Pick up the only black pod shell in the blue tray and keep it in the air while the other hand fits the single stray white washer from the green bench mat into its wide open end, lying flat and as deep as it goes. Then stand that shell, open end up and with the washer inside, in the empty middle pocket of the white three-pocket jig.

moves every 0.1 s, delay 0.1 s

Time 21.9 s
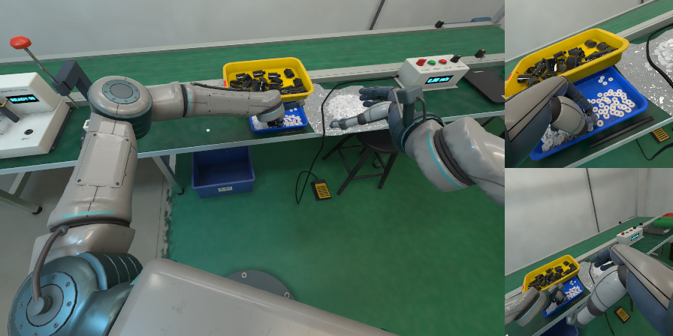C557 R552576337444559557566491574093t515490622i521603619m504605623r487605619l472601598e619547224 L526640391532595505516500401000t516460621i516436622m506466579r492471571l483469563e443564323

L500500502498500511500
L500499501498500511500i501503500l500500502
L499499500498500510500
L499499500499500508500r499500500
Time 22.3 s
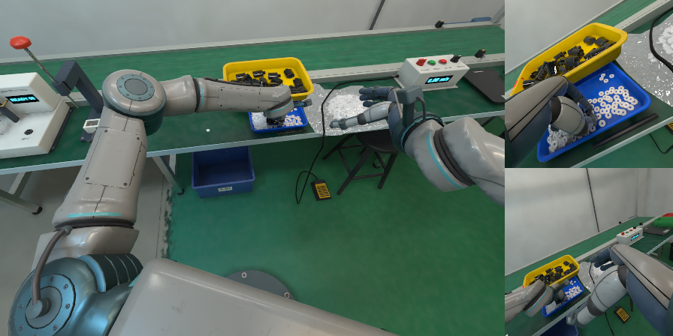C557 R552576337444559557566491574093t515490622i521603619m504605623r487605619l472601598e619547224 L525640391517599503516500401000t516459621i516436622m506466579r492470571l483469563e450561323

L500500501499500505500t499497500i500503500m500500501l501499502
Lt500498500i500502500r500500501
L499500500500500501500i500501500m500500502r500499502l501499503
Lt500498499m500499502
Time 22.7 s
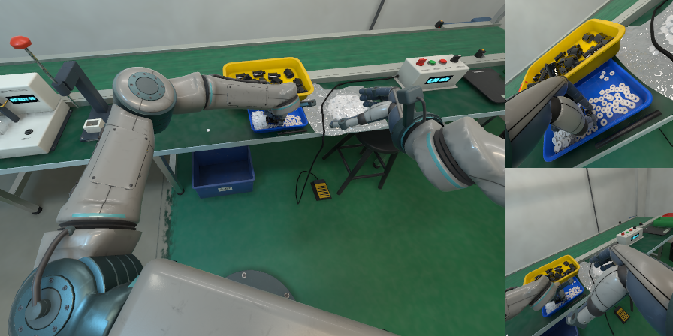C557 R552576337444559557566491574093t515490622i521603619m504605623r487605619l472601598e619547224 L525640391511599501516500401000t515460622i516436622m506466580r492470572l483469564e453561323

L500500500m500499503r500499502l500499503
hold
Lm500499503r500500501l500500502
Li499500500l500500502
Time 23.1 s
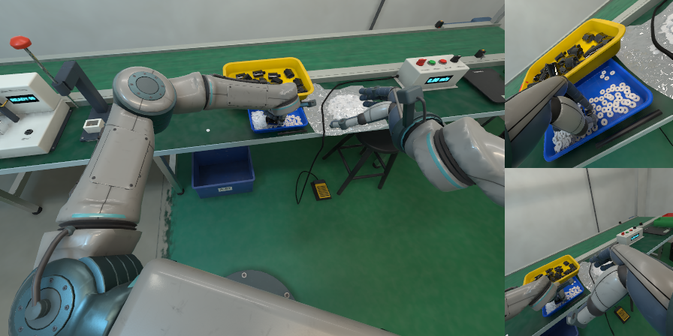C557 R552576337444559557566491574093t515490622i521603619m504605623r487605619l472601598e619547225 L525640391510599502516500401000t516460622i516436623m506465582r492469575l482468567e453561323

Lr500500501
Lm500500502
Lt499499500i500501500
Lt500495498i501506499m500500501r500500499
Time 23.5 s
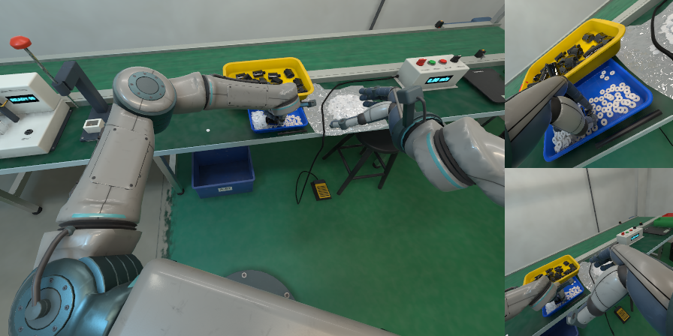C557 R552576337444559557566491574093t515490622i521603619m504605623r487605619l472601598e619547224 L525640391510599502516500401000t516460622i515435623m506464584r492469576l482468568e453561323

Lm500501498r500501497l501500498
Li501505499m500501496r500501496l501500497
Lr500501496l501500497
Li500503499m500501497r500501496l501500498
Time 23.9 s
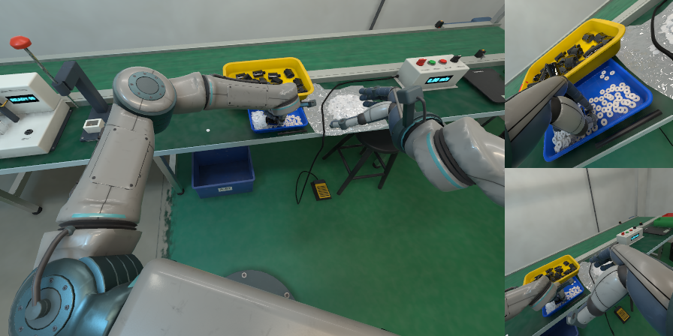C557 R552576337444559557566491574093t515490622i521603619m504605623r487605619l472601598e619547224 L525640391510599502516500401000t516460622i516437622m506465582r492470574l482469566e453561323

Lm500501497
hold
hold
hold
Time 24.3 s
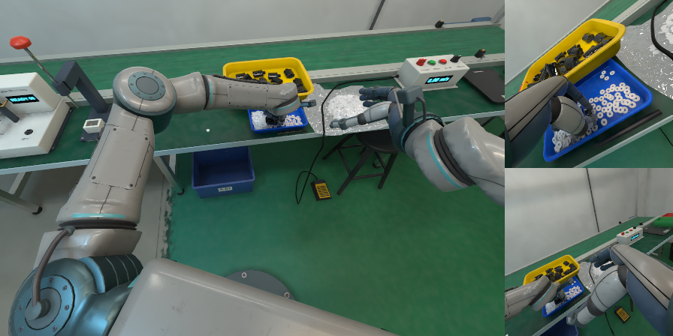C557 R552576337444559557566491574093t515490622i521603619m504605623r487605619l472601598e619547224 L524640391510599502516500401000t516459621i516436622m506466579r492470571l483469564e453561323

hold
hold
hold
hold
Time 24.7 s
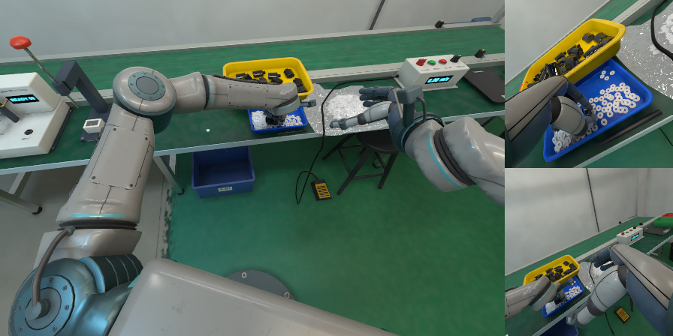C557 R552576337444559557566491574093t515490622i521603619m504605623r487605619l472601598e619547224 L524640391510599502516500401000t516459621i516436622m506466579r492470571l483469564e453561323

hold
hold
hold
hold
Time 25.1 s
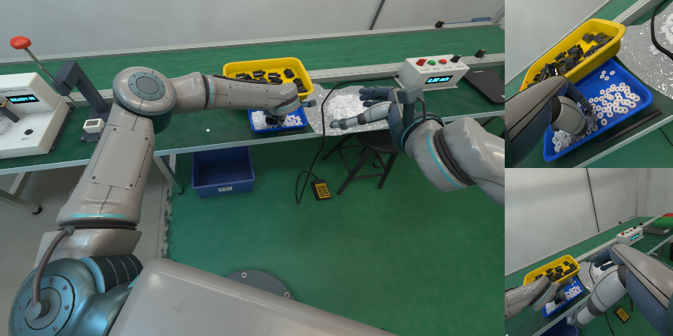C557 R552576337444559557566491574093t515490622i521603619m504605623r487605619l472601598e619547224 L524640391510599502516500401000t516459621i516436622m506466579r492470571l483469564e453561323

hold
hold
hold
hold
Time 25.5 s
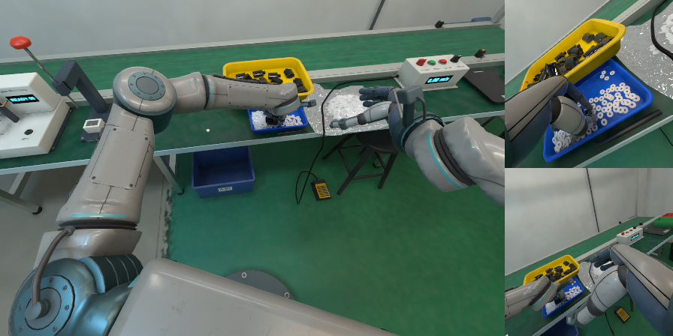C557 R552576337444559557566491574093t515490622i521603619m504605623r487605619l472601598e619547224 L524640391510599502516500401000t516459621i516436622m506466579r492470571l483469564e453561323

hold
hold
hold
hold
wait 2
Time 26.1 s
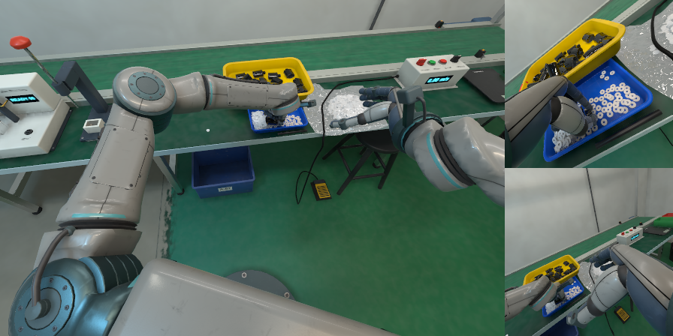C557 R552576337444559557566491574093t515490622i521603619m504605623r487605619l472601598e619547224 L524640391510599502516500401000t516459621i516436622m506466579r492470571l483469564e453561323

hold
hold
hold
hold
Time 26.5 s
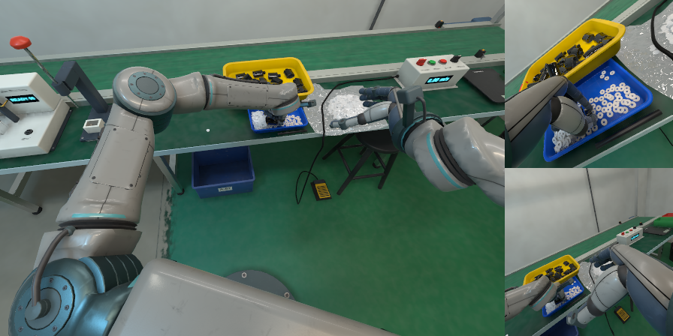C557 R552576337444559557566491574093t515490622i521603619m504605623r487605619l472601598e619547224 L524640391510599502516500401000t516459621i516436622m506466579r492470571l483469564e453561323

hold
hold
hold
hold
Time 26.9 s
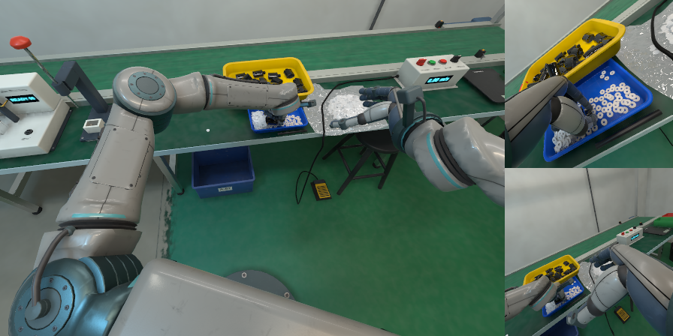C557 R552576337444559557566491574093t515490622i521603619m504605623r487605619l472601598e619547224 L524640391510599502516500401000t516459621i516436622m506466579r492470571l483469564e453561323

hold
hold
hold
hold
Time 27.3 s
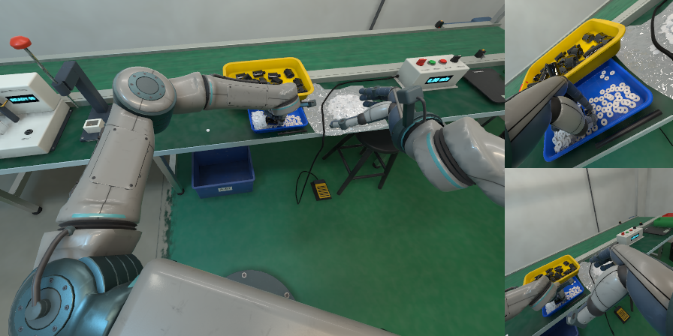C557 R552576337444559557566491574093t515490622i521603619m504605623r487605619l472601598e619547224 L525640391510599502516500401000t516459621i516436622m506466579r492470571l483469564e453561323

hold
hold
hold
hold
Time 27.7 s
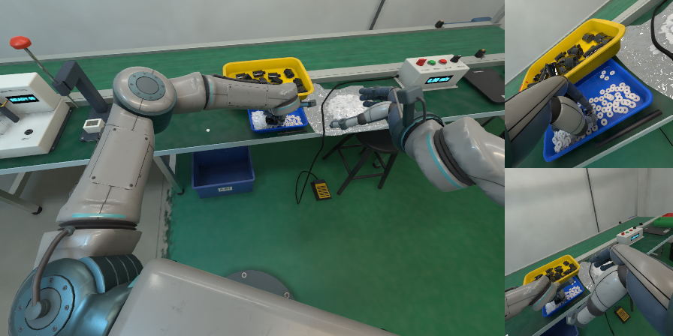C557 R552576337444559557566491574093t515490622i521603619m504605623r487605619l472601598e619547224 L524640391510599502516500401000t516459621i516436622m506466579r492470571l483469564e453561323

hold
hold
hold
hold
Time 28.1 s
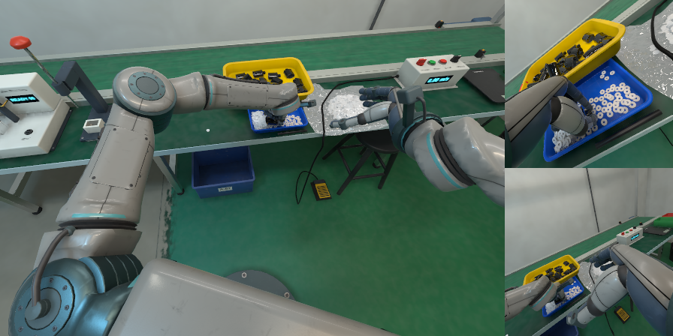C557 R552576337444559557566491574093t515490622i521603619m504605623r487605619l472601598e619547224 L524640391510599502516500401000t516459621i516436622m506466579r492470571l483469564e453561323

hold
hold
hold
hold
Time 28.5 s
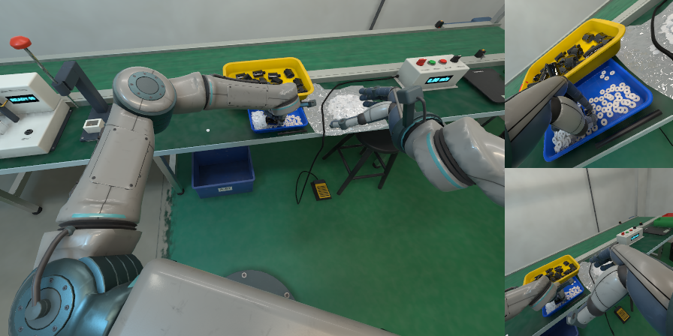C557 R552576337444559557566491574093t515490622i521603619m504605623r487605619l472601598e619547224 L524640391510599502516500401000t516459621i516436622m506466579r492470571l483469564e453561323

hold
hold
hold
hold
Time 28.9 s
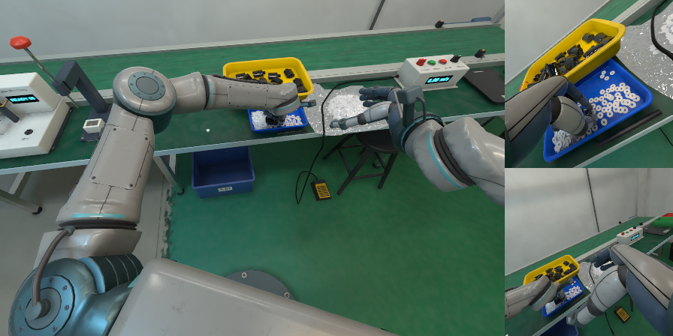C557 R552576337444559557566491574093t515490622i521603619m504605623r487605619l472601598e619547224 L525640391510599502516500401000t516459621i516436622m506466579r492470571l483469564e453561323

hold
hold
hold
hold
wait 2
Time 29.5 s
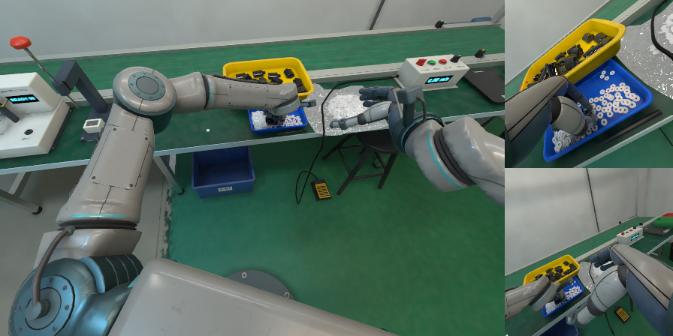C557 R552576337444559557566491574093t515490622i521603619m504605623r487605619l472601598e619547224 L524640391510599502516500401000t516459621i516436622m506466579r492470571l483469564e453561323

hold
hold
hold
hold
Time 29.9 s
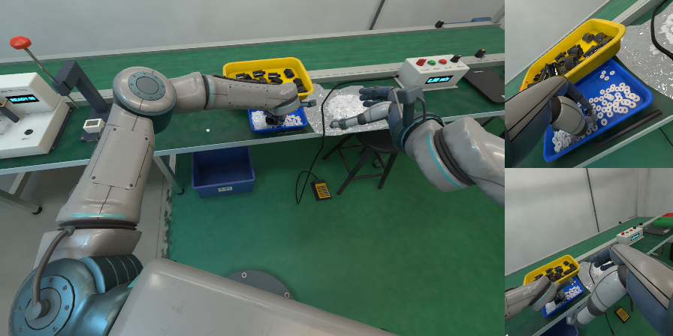C557 R552576337444559557566491574093t515490622i521603619m504605623r487605619l472601598e619547224 L524640391510599502516500401000t516459621i516436622m506466579r492470571l483469564e453561323

hold
hold
hold
hold
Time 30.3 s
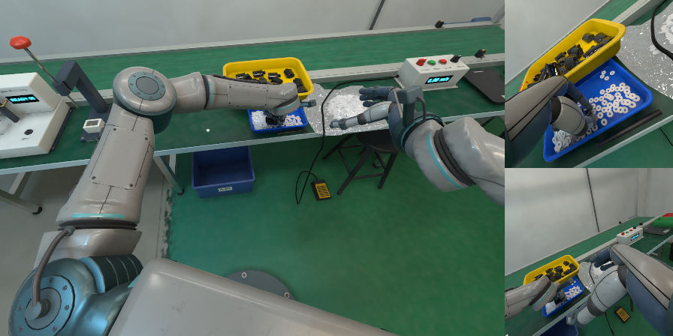C557 R552576337444559557566491574093t515490622i521603619m504605623r487605619l472601598e619547224 L524640391510599502516500401000t516459621i516436622m506466579r492470571l483469564e453561323

hold
hold
hold
hold
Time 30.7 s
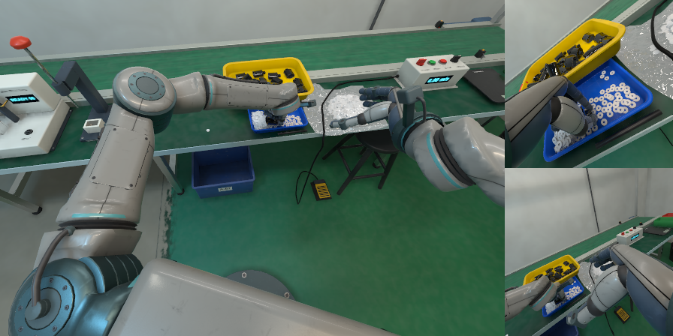C557 R552576337444559557566491574093t515490622i521603619m504605623r487605619l472601598e619547224 L524640391510599502516500401000t516459621i516436622m506466579r492470571l483469564e453561323

hold
hold
hold
hold
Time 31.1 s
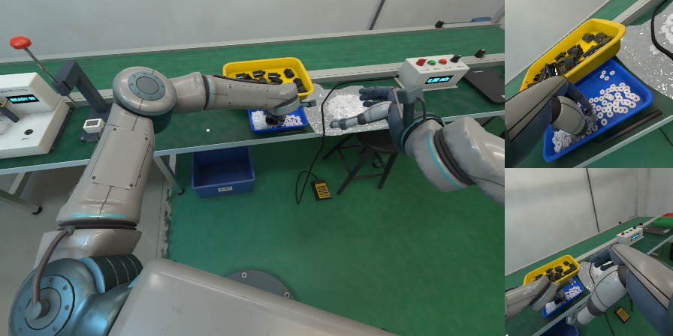C557 R552576337444559557566491574093t515490622i521603619m504605623r487605619l472601598e619547224 L524640391510599502516500401000t516459621i516436622m506466579r492470571l483469564e453561323

hold
hold
hold
hold
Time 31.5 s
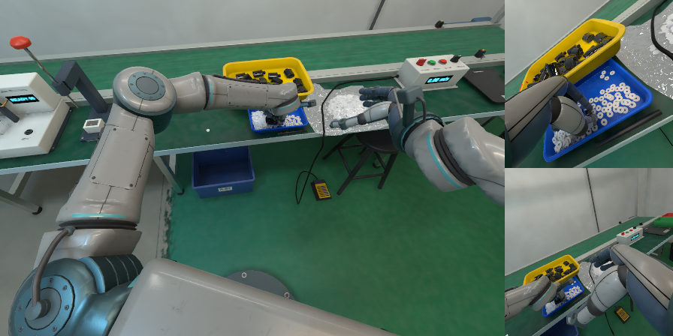C557 R552576337444559557566491574093t515490622i521603619m504605623r487605619l472601598e619547224 L524640391510599502516500401000t516459621i516436622m506466579r492470571l483469564e453561323

hold
hold
hold
hold
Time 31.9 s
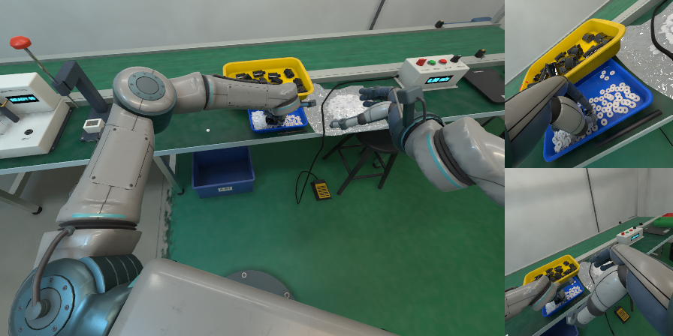C557 R552576337444559557566491574093t515490622i521603619m504605623r487605619l472601598e619547224 L524640391510599502516500401000t516459621i516436622m506466579r492470571l483469564e453561323

hold
hold
hold
hold
hold
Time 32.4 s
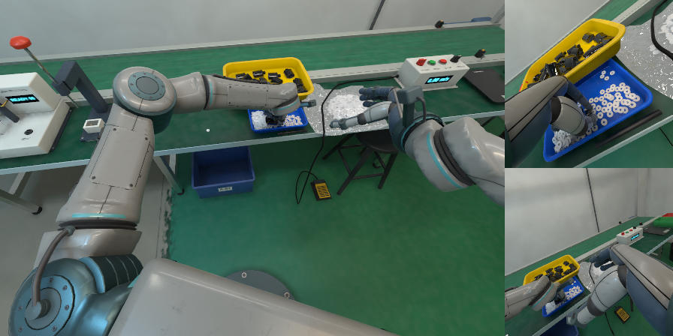C557 R552576337444559557566491574093t515490622i521603619m504605623r487605619l472601598e619547224 L524640391510599502516500401000t516459621i516436622m506466579r492470571l483469564e453561323

hold
hold
hold
hold
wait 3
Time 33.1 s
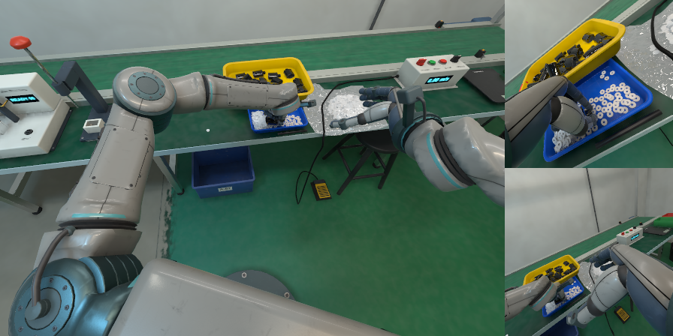C557 R552576337444559557566491574093t515490622i521603619m504605623r487605619l472601598e619547224 L524640391510599502516500401000t516459621i516436622m506466579r492470571l483469564e453561323

hold
hold
hold
hold
hold
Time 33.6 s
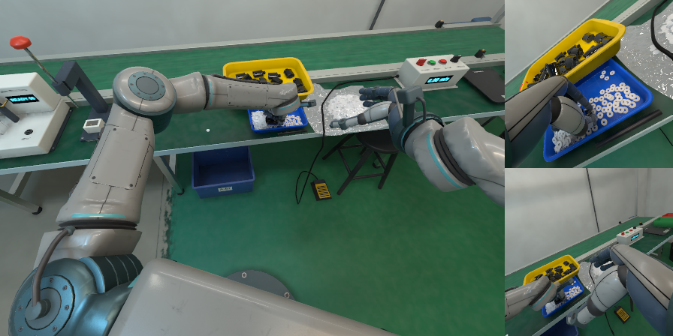C557 R552576337444559557566491574093t515490622i521603619m504605623r487605619l472601598e619547224 L524640391510599502516500401000t516459621i516436622m506466579r492470571l483469564e453561323

hold
hold
Ri501500500r500496501
Rm501500500r500473503l501488505
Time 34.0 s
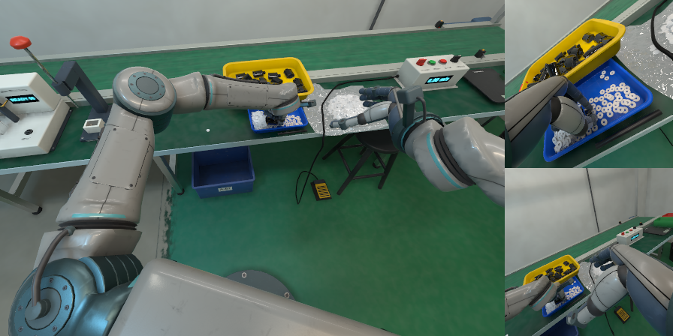C557 R552576337444559557566491574093t515490622i521603619m504605623r487605619l472601598e619547224 L524640391510599502516500401000t516459621i516436622m506466579r492470571l483469564e453561323

Ri502500500m502500500r501445490l504462505
Rr503438468l508441489
Rr504455457l509446470
Rr502480471l507470472
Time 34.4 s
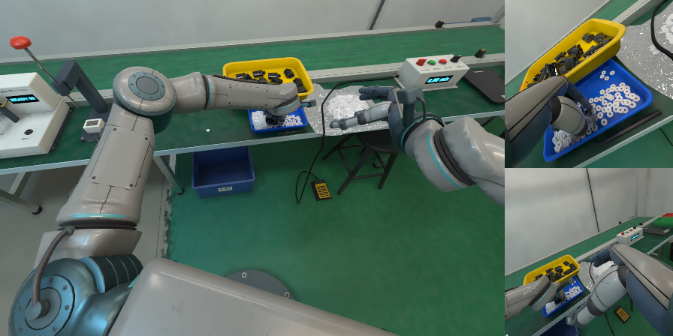C557 R552576337444559557566491574093t515490622i523603619m506605623r489543603l476552599e619547224 L524640391510599502516500401000t516459621i516436622m506466579r492470571l483469564e453561323

Rr501495489l504489480
Rr500499497
Rr500499497l502499496
Rr500499495l501500497
